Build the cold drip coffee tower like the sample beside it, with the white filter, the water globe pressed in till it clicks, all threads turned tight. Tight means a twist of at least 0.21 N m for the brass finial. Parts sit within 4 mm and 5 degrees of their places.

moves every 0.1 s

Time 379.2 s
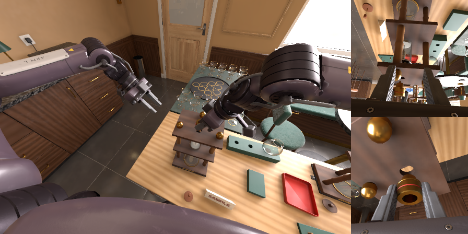C549 R526593320468591528435500424035e614527267 L482593341566571476535500594040e392537292 E511549

R501499499
R501499499
R501499499
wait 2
R501501499
R501504500
R501507500
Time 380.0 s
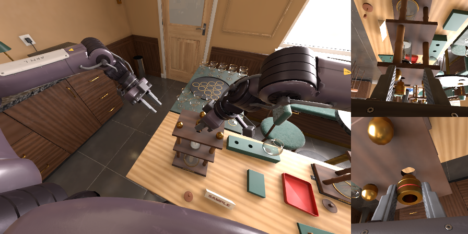C549 R526594320468591528435500424035e614527267 L482593341566571476535500594040e392537292 E511549

R501509499
R501510498
R501511498
R500509498
R500506499
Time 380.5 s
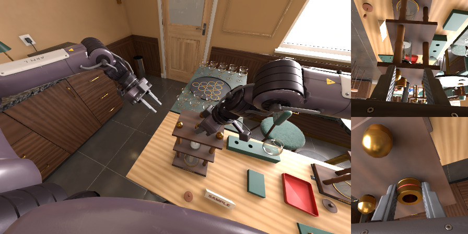C549 R526600320468591528435500424035e615530268 L482593341566571476535500594040e392537292 E511549

hold
R501500498
hold
hold
R501500498500500500515
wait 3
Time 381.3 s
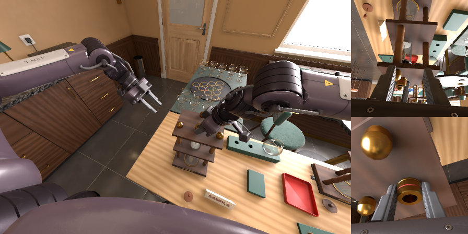C549 R526601320468591528435500424042e615531269 L482593341566571476535500594040e392537292 E511549

hold
hold
R501496498 L502497499500498500500
R503491497 L504493499500493500500
R506484494e503492491 L508486498500486500500
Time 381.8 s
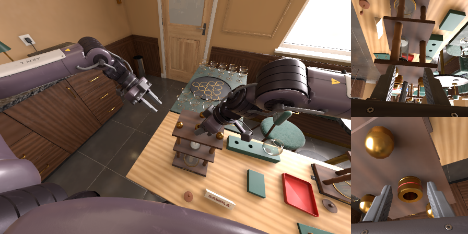C549 R527598319468591528435500424050e615530267 L483591341568571481527500596040e391538290 E511549

R510477491 L513478498500479500500
R518475491 L514475499500476500500
R528479493499501500500 L513477499500476500500
R538486495499503499526 L511482500500481500500
R548494498499504499500 L508487501500487500500
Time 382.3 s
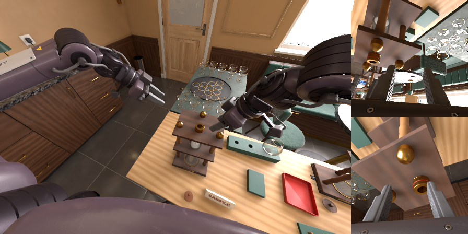C549 R539588317469591528433500425050e622529256 L489580342570571507490500599040e385541284 E511549

R553502500499504499500e519512466 L505493500500493500500
R555507500499504499500 L502497499
R554511501500504499500
R552515501499504499500
R552517502499505499500
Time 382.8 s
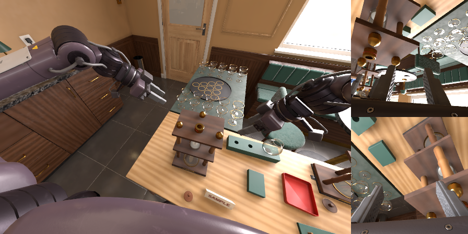C549 R572594318472592529427499431076e631538238 L490578342570571512484500599040e385541283 E511549

R551519503499505499500
R550521502499505498500
R550521502500504498500
R549521503500504499500
R549521503499505499500
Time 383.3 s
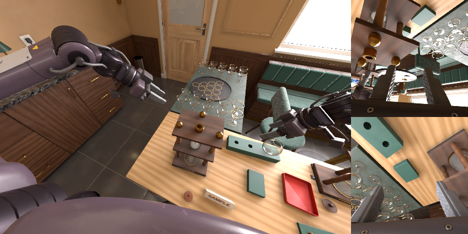C549 R600606320476593529422500438076e633546229 L490578342570571512484500599040e385541283 E511549

R549522503499505499500e500502497
R549523504500504499500
R549523504500504499500
R548525503499505499500
R546525504499505499500
